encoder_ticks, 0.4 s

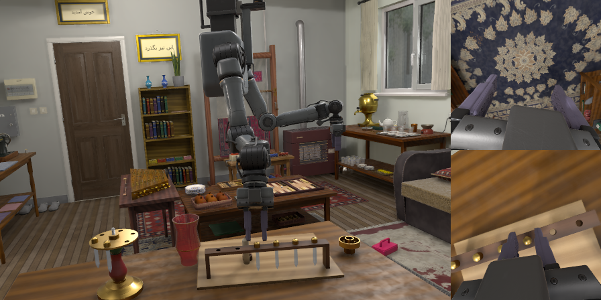R joints 7 18 74 76 20 -65 -7, 155 -830 959, 1 -48 -87, -100 -2 0, 30. L joints 18 -4 6 87 -22 -106 17, 525 228 995, 0 0 -100, 0 -100 0, 94. Torso joints 613. Base. Camera 216 -1709 1340, -14 98 -17, 99 13 -6
2125,2248,2892,2912,2273,1309,1969,30,2249,2000,2114,3041,1799,847,2240,94,613,0,0,2048

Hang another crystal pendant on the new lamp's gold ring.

2131,2246,2901,2892,2263,1331,1971,0,2249,2000,2114,3041,1799,847,2240,94,613,0,0,2048
